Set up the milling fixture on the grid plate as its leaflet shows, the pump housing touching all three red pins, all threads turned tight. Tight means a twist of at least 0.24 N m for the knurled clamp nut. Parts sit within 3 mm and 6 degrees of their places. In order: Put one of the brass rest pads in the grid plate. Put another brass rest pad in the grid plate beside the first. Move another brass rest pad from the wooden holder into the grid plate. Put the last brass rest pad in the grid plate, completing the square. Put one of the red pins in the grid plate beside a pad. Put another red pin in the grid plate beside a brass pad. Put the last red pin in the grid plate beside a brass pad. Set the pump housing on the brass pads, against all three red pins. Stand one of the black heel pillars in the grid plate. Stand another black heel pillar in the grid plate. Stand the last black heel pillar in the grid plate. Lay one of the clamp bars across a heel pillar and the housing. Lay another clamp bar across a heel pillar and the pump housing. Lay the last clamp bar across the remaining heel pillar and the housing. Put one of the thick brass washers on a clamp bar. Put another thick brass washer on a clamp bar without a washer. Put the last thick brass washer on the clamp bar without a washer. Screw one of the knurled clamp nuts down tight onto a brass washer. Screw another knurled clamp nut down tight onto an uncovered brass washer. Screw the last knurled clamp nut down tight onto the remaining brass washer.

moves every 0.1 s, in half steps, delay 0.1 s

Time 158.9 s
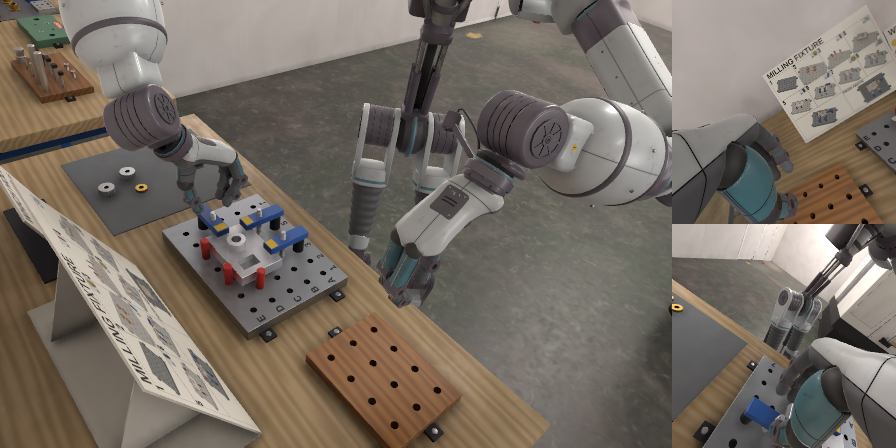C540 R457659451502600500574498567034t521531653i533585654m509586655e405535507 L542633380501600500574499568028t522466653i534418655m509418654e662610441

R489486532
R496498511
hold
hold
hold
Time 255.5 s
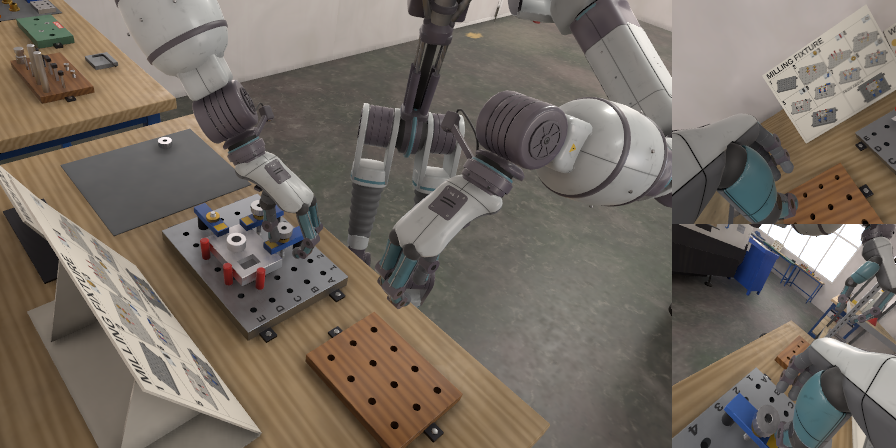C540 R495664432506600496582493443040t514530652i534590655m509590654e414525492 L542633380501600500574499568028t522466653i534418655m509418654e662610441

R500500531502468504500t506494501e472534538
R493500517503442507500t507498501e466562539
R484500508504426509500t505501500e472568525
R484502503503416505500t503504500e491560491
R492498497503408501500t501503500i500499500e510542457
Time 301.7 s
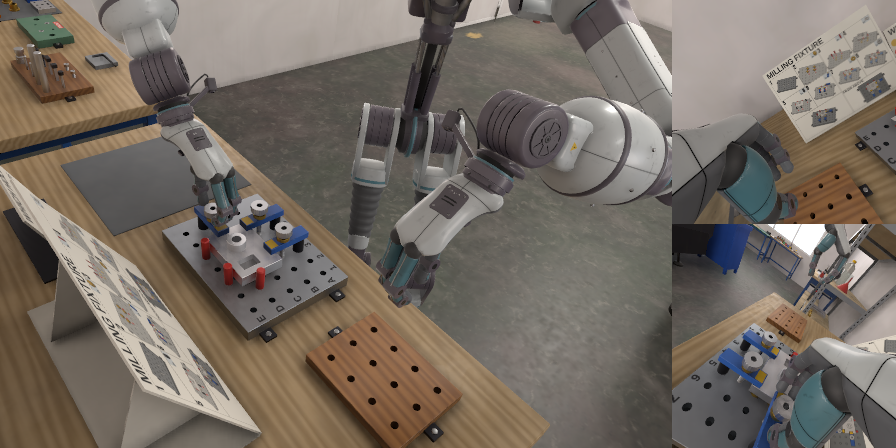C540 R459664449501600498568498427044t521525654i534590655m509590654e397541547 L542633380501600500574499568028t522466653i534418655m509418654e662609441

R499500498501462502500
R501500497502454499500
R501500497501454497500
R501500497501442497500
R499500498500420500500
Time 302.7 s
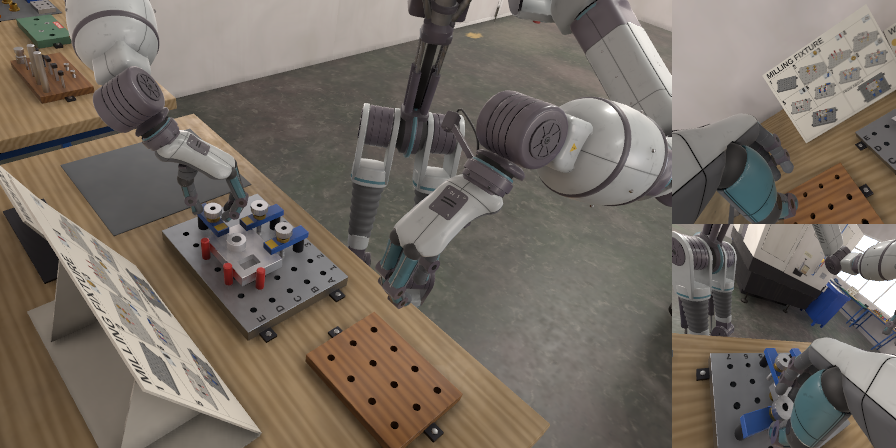C540 R459664448503600499600497497037t521529654i534586655m509587655e396564541 L542633380501600500573499568028t522466653i534418655m509418654e662609441

Rt500502500i500494500m500495500
Rt500500499i500494500m500494500
Rt501503499i499499499m500499499
Rt501514497i499495498m500495498
Rt503526493i498490496m500490495
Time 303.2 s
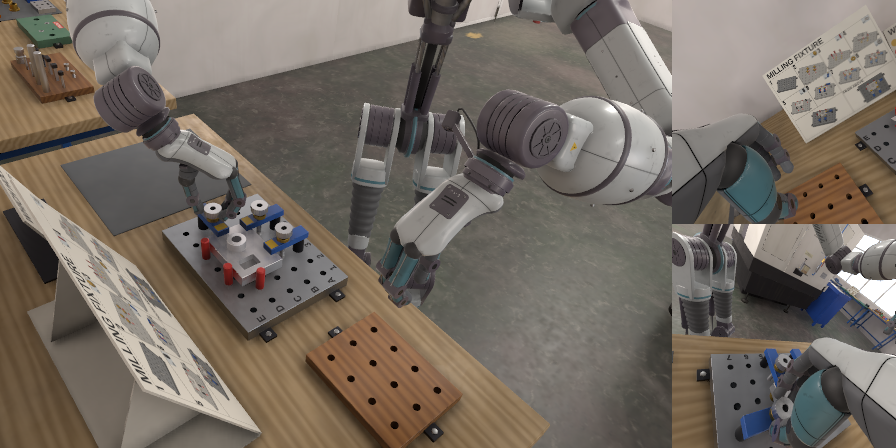C540 R459664449502600500600498497027t521532653i534579655m509581655e396565541 L542633380501600500574499568028t522466653i534418655m509418654e662609441

Rt504534489i498485495m499485494
hold
Ri497485495m499485494
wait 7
R500500500500508500500
R500500500500524500500
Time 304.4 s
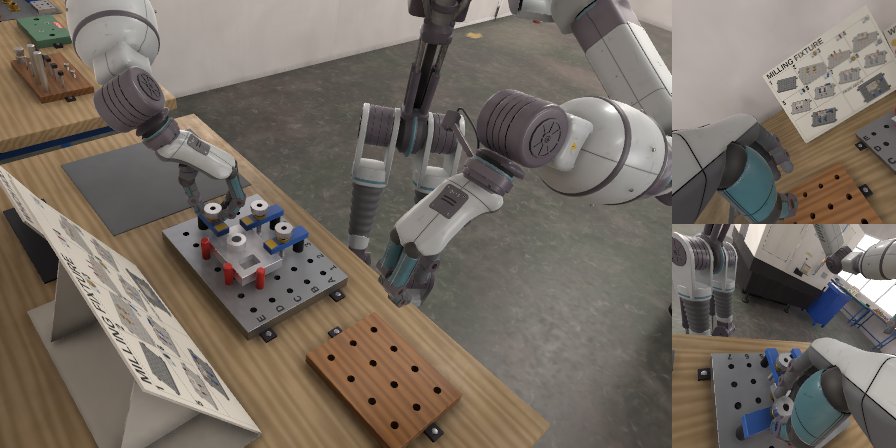C540 R459664449502600500600498497023t521535653i534578654m509580654e396565541 L542633380501600500574499568028t522466653i534418655m509418654e662609441

R500500500500538500500
R502498499500544500500
R499498498500544500500
R498500496497544499500i498488496m499483493
R500500496497544499500
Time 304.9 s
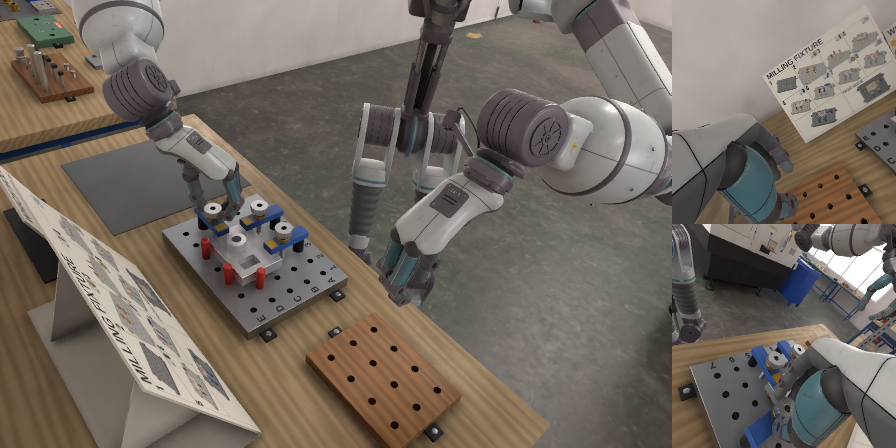C540 R459664449501600500594499467022t517536653i534576654m509582655e396555545 L542632381501600500574499568028t522466653i534418655m509418654e662609441

R498498496498544501500
R497498495500544500500t512531490m499482493
R498500496500544500500e503466507
R498498496498536501500t515530489
R498498496497520499500
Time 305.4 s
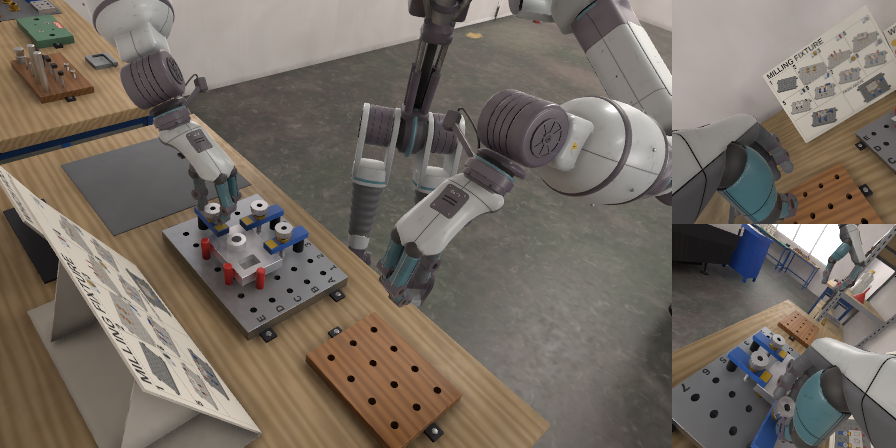C540 R459664449501600500575499433022t513537652i535575654m509582655e396545547 L542632380501600500573499568028t522466653i534418655m509418654e662609441

Rt518531489m499481492
R496498497
Rt519531490
Rt511518496i498494498m499489496
Rt501502500i500499500m499499500
Rt500499500i500501500m499500500
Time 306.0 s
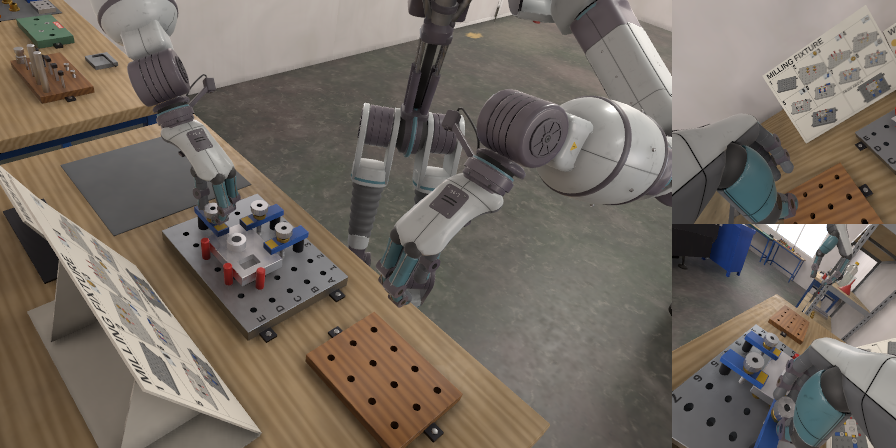C540 R459664449502600499569498428022t513536652i535575654m510582655e397543548 L542632380501600500574499568028t522466653i534418655m509418654e662609441

Rm500501500
Ri499501500
Rt501500500m500501500
Rt501496499i500504499m500505499
Rt505492500i499510500m500508499
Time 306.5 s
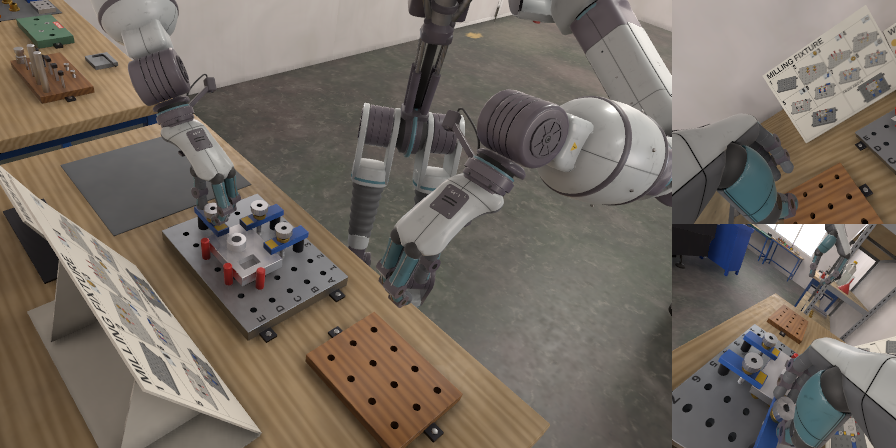C540 R459664449502600499569498427027t512534652i535578654m510584655e397542548 L542633380501600500573499568028t522466653i534418655m509418654e662609441

Rt508491501i499514500
Rt507495501i499510500m499503500
Ri499503500m499500500
Rt502500500
Rm500499500
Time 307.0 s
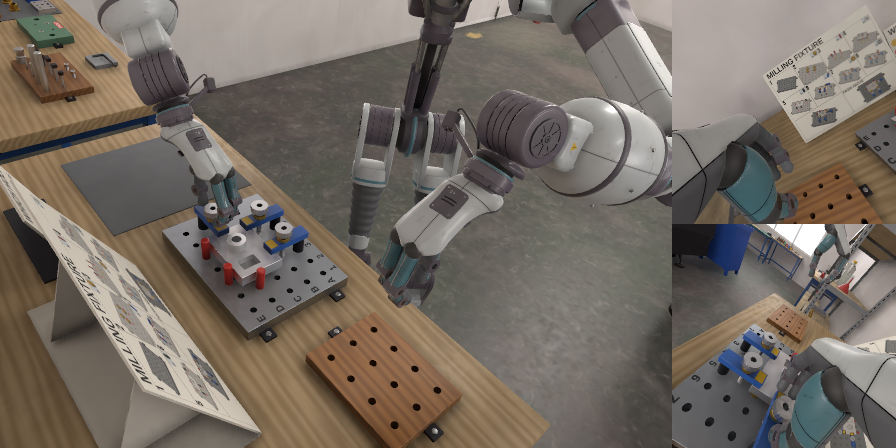C540 R459664449502600499568498427045t520525653i533591654m509591654e397542548 L542633380501600500574499568028t522466653i534418655m509418654e662609441

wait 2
R499474503
R494450510
R475440535
R456446561501500502500
R444458578
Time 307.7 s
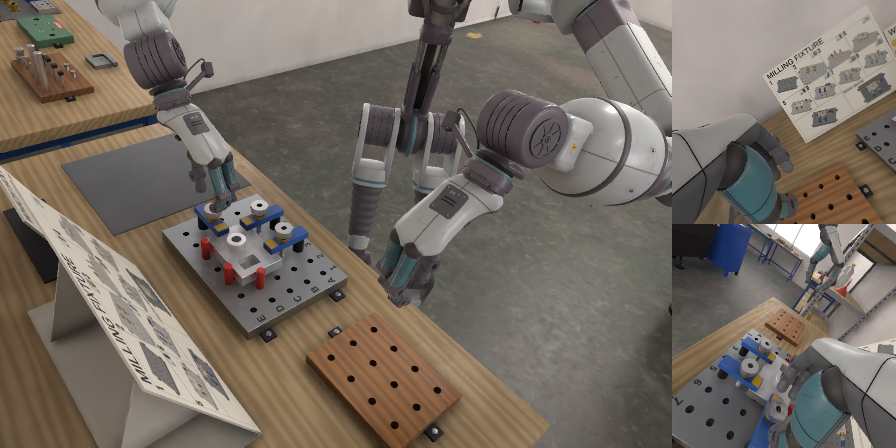C540 R457655452501600499569498427044t521525653i533591654m509590654e399533552 L542633380501600500573499568028t522466653i534418655m509418654e662609441

R440472582e525452588
R437482586502500499500
R435486587
R439488581
R448488572503500501500
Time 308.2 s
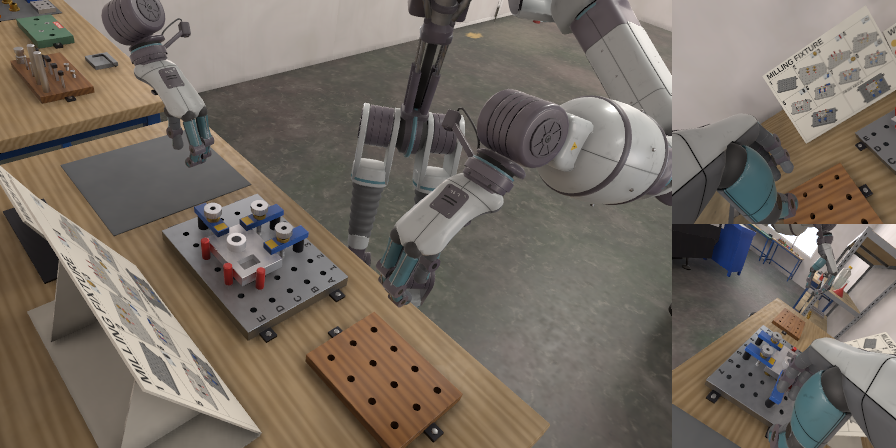C540 R441647474501600498568498427044t521525653i533591654m509590654e406520576 L542633380501600500574499568028t522466653i534418655m509418654e662609441

R461490557
R472492538
R483496519
hold
R498502501
